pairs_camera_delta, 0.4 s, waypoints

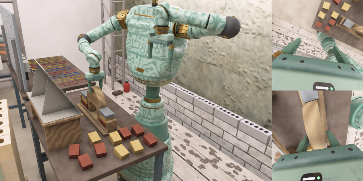R -253 -2 1458, -2 92 40, 84 -20 50, 59. L 111 -151 1104, -3 91 41, -70 -31 64, 110. Base. Camera 800, 2 -91 -41

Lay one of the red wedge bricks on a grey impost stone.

R: position x=-11 y=-54 z=+3 rotation rx=+0.1 ry=+0.2 rz=+0.0 | L: position x=-2 y=+82 z=-18 rotation rx=-0.1 ry=+15.2 rz=+7.2 grip=-42 | base forward=+0 left=+0 turn_left=+0.0
